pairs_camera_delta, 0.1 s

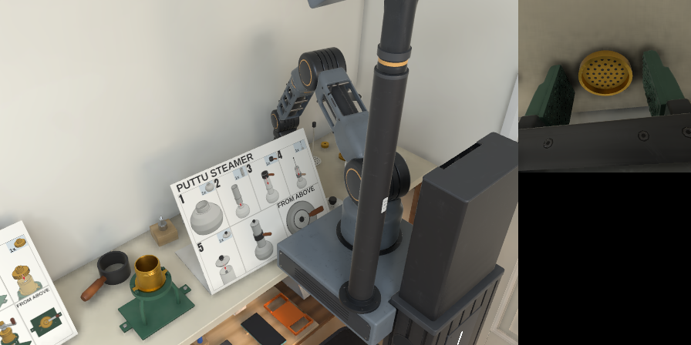R 85 -15 1724, 3 80 59, -73 42 -54, 68. Base. Camera 1040, -2 -80 -60

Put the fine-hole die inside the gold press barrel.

position x=+0 y=+0 z=+0 rotation rx=+0.1 ry=-0.1 rz=+0.0 grip=-40 | base forward=+0 left=+0 turn_left=+0.0
